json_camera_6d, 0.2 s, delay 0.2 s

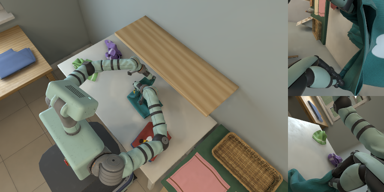R -47 -54 1339, -6 14 99, -67 -74 6, 0, tips 10 32 104, 18 39 104, 3 39 106. L 57 -133 1401, 38 -1 93, -70 -66 28, 0, tips 11 -46 102, 17 -35 102, 2 -44 106. Base. Camera 1276, 0 -51 -86
{"right": {"position": [-0.047, -0.054, 1.339], "rotation": [-0.743, 0.654, -0.142, -0.667, -0.743, 0.063], "gripper": 0.000, "thumb": [0.010, 0.032, 0.104], "index": [0.018, 0.039, 0.104], "middle": [0.003, 0.039, 0.106]}, "left": {"position": [0.057, -0.133, 1.401], "rotation": [-0.608, 0.753, 0.254, -0.698, -0.659, 0.280], "gripper": 0.000, "thumb": [0.011, -0.046, 0.102], "index": [0.017, -0.035, 0.102], "middle": [0.002, -0.044, 0.106]}, "base": [0.000, 0.000, 0.000]}

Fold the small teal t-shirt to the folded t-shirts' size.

{"right": {"position": [-0.035, -0.046, 1.341], "rotation": [-0.744, 0.651, -0.148, -0.664, -0.746, 0.056], "gripper": 0.000, "thumb": [0.018, 0.067, 0.083], "index": [0.015, 0.019, 0.091], "middle": [0.005, 0.026, 0.097]}, "left": {"position": [0.068, -0.126, 1.403], "rotation": [-0.604, 0.757, 0.249, -0.710, -0.654, 0.263], "gripper": 0.000, "thumb": [0.018, -0.075, 0.082], "index": [0.015, -0.019, 0.092], "middle": [0.005, -0.028, 0.098]}, "base": [0.000, 0.000, 0.000]}
